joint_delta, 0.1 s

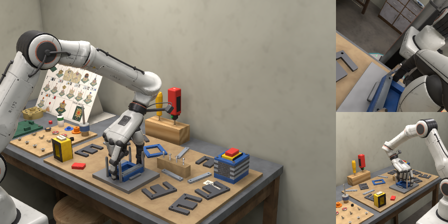R joints 12 29 92 -46 119 131, 489 -135 848, -2 0 -100, -100 3 2, 65, tips 21 7 177, 21 124 178, 9 64 89, -15 61 79, -31 60 72. Torso joints 407. Base. Camera -414 -1049 1496, 73 59 -33, 62 -78 -2

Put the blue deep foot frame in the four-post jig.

R500501500500501500504t500497500i500503500m500499504r500499502l500499502 B500500500
